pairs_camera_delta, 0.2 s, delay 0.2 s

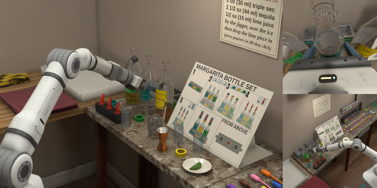R 33 -35 2029, 71 28 64, 56 32 -77, 95. Base. Camera 865, 0 -92 -38

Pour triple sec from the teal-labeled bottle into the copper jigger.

position x=+9 y=+3 z=+8 rotation rx=+0.1 ry=+0.0 rz=-0.1
